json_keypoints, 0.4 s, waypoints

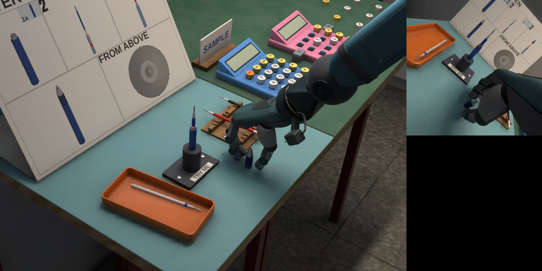R 482 33 21, 0 0 -100, 100 4 0, 26, tips 15 26 124, 21 67 125, 4 68 125. Camera 70 752 735, 45 -63 -63, -79 -61 5
{"arm": {"points": [481.7, 33.1, 141.4, 458.8, 32.0, 21.4, 505.0, 34.0, 21.5], "thumb": [14.7, 26.2, 124.3], "index": [20.7, 67.4, 125.3], "middle": [4.1, 67.6, 125.2]}}

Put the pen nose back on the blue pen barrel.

{"arm": {"points": [481.4, 32.8, 141.7, 463.7, 32.1, 21.7, 499.7, 33.6, 21.8], "thumb": [14.7, 31.2, 124.3], "index": [20.7, 62.4, 125.3], "middle": [4.1, 62.6, 125.2]}}
